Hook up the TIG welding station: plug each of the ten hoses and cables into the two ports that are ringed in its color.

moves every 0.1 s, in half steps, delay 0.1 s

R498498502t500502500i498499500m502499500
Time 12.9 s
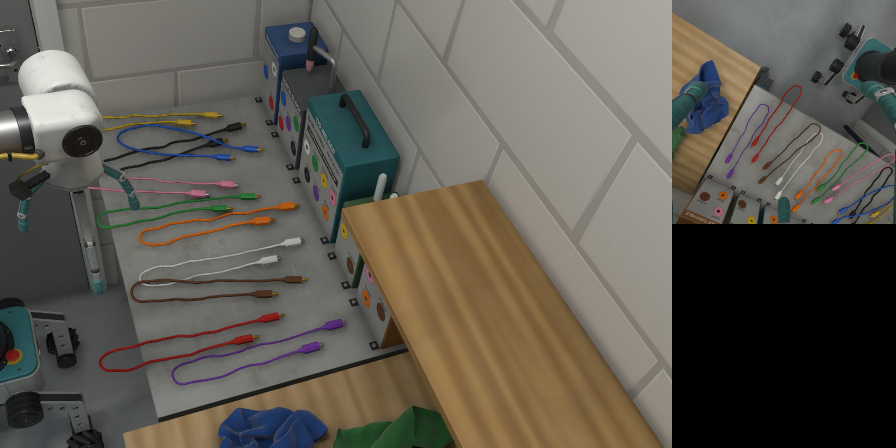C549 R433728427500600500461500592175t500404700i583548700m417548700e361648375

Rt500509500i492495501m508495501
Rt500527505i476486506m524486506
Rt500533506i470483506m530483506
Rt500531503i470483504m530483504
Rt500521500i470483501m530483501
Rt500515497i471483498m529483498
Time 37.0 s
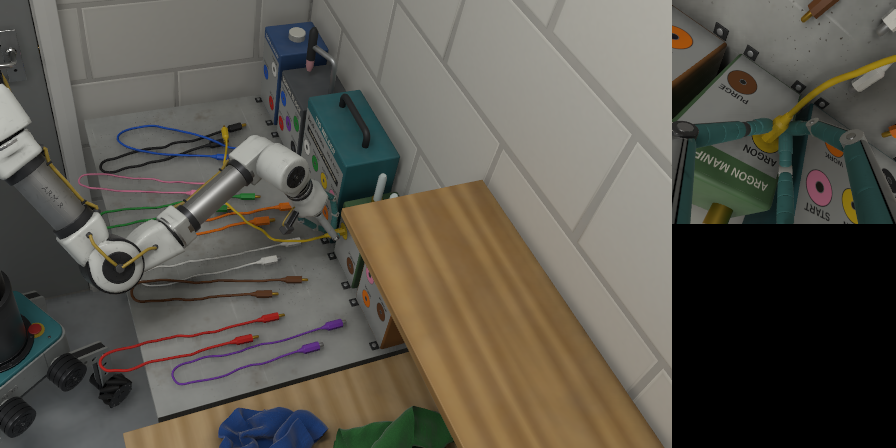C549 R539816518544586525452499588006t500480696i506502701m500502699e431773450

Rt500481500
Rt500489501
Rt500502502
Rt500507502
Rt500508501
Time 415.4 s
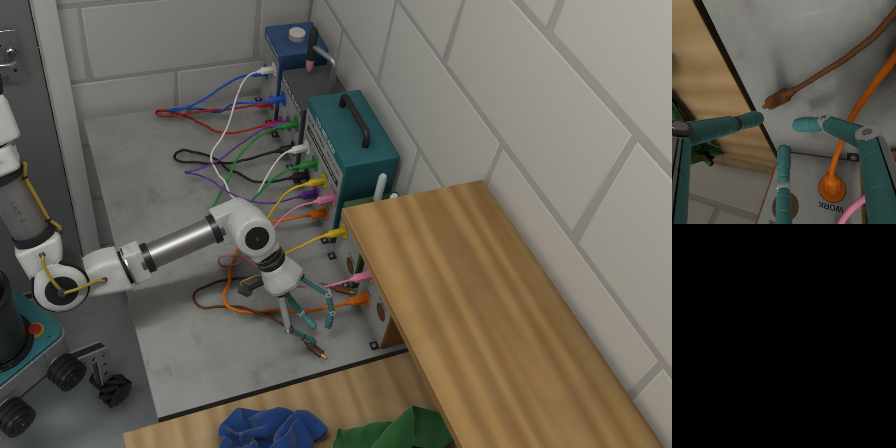C549 R533830460553583482531500595032t500468700i514508699m483510700e407787449

Ri498499500
hold
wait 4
R500502500502506501500
R500506500503514503500
R502514499504526507500
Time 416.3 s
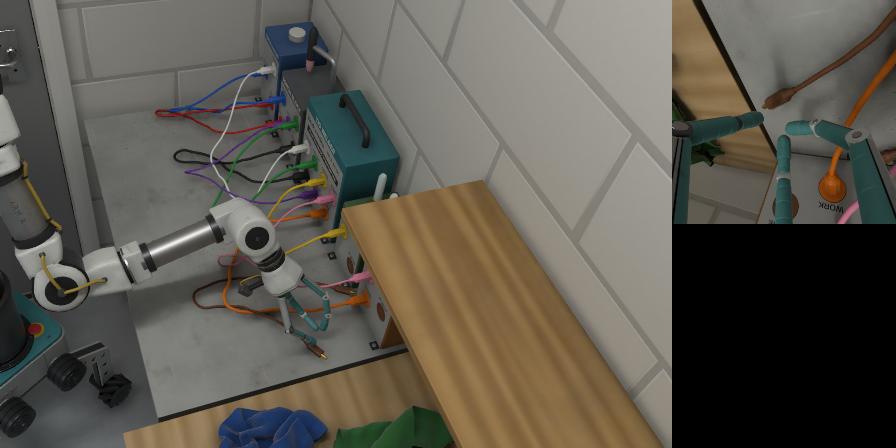C549 R533831460553583482532500595020t500468700i507504699m492505700e408787450

R505518497505534510500
R507520498507538512500
R507522498507540512500
R504522499505534510500
R502524499504528507500
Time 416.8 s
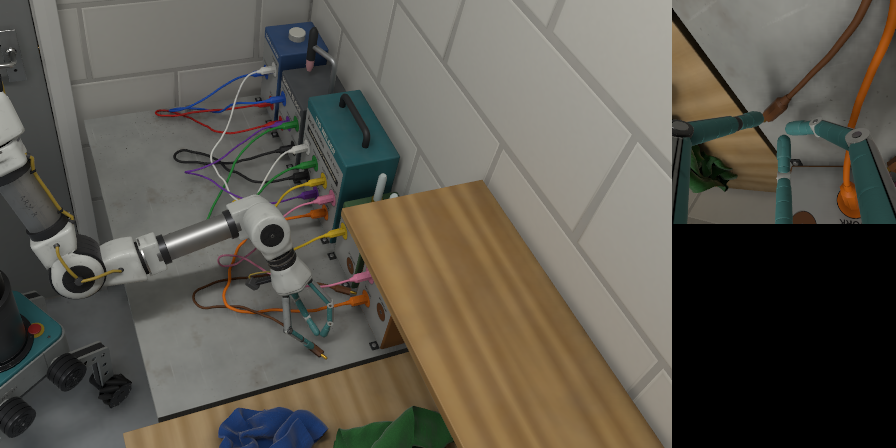C549 R534835460543587475551499586020t500468700i507504699m492505700e414787458

R501528498
R499532498
R498524499
hold
hold
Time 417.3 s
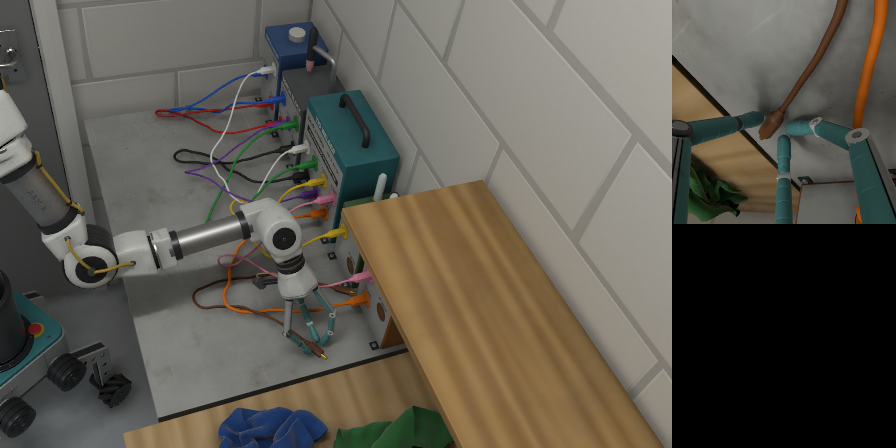C549 R534841459537589472561500579020t500468700i507504699m492505700e418786463

hold
R497498497t500504500i498499500m503498500
R495498496t500506499i496498500m505497499
R493498494t500506499
R493498494t500505500i497498500m504498500
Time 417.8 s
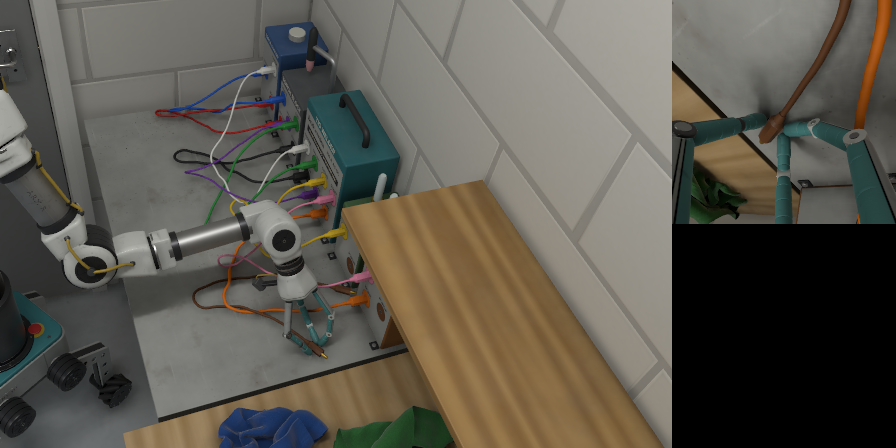C549 R534842459537589472561500579013t500473699i505503700m494503700e418786463

Rt500504500
R495496496t500503499i494497497m506497497
R496490499t500514496i481489491m519489490
R496480499t500524491i469482482m531482481
R498464499t500522493i472484484m529484484
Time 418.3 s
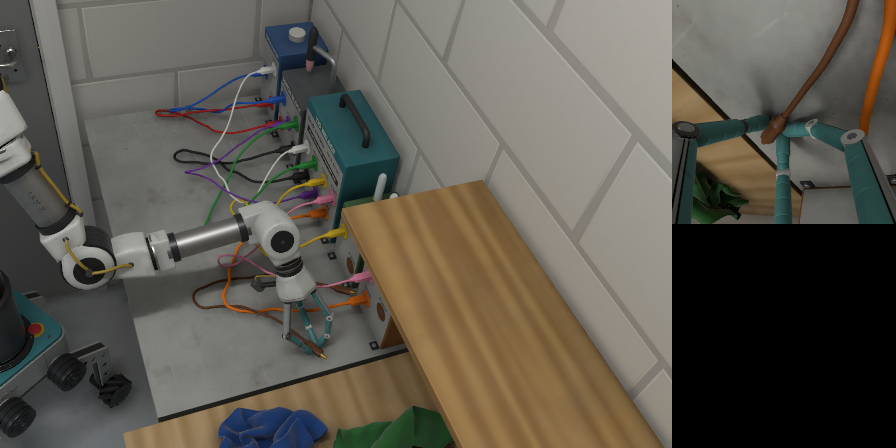C549 R533842458537589472561500579008t500477699i503502699m495501699e417786462

R498456499i472484484
R498462499m529484484
hold
hold
hold
